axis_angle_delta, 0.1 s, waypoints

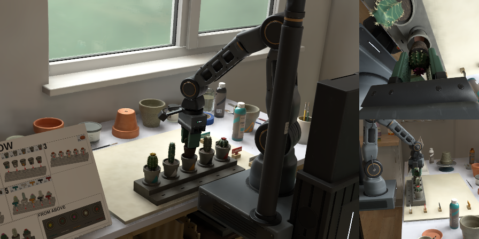R 333 99 152, -1 0 -100, 97 -24 -1, 36. Base. Camera -858 1238 846, 69 -63 -35, -65 -75 7

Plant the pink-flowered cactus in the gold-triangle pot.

position: -0.1 0.0 -2.9; gripper: 0.0
base: 0.0 0.0 0.0
